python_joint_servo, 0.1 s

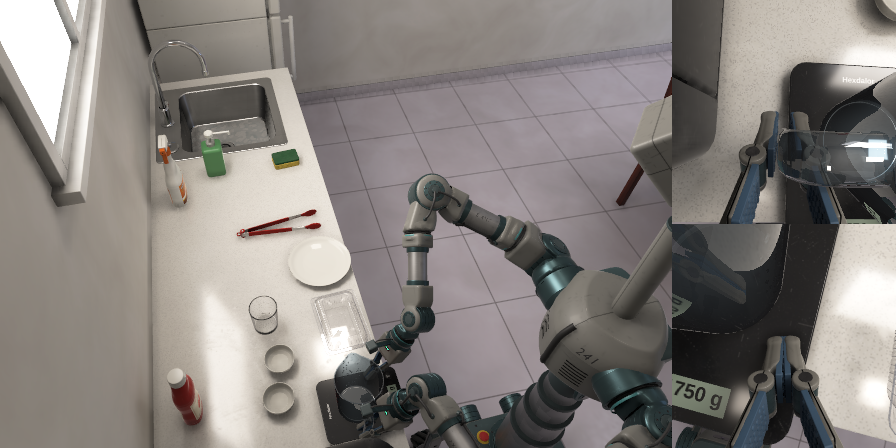R joints -59 144 46 122 -127 46 -93, 520 -132 36, 56 15 -81, 28 -96 1, 0. L joints 96 23 -92 101 59 -79 82, 583 29 97, 57 -4 -82, 0 -100 5, 9. Torso joints 351. Base. Camera 762 451 1354, -16 -64 -75, -97 24 0
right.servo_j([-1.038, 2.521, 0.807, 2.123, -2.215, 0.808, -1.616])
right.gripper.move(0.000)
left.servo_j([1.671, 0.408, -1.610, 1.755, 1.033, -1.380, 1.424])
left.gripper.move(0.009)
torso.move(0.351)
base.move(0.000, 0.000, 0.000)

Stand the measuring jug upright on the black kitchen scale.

right.servo_j([-1.051, 2.527, 0.803, 2.113, -2.215, 0.803, -1.617])
left.servo_j([1.662, 0.409, -1.612, 1.754, 1.024, -1.372, 1.427])
left.gripper.move(0.000)
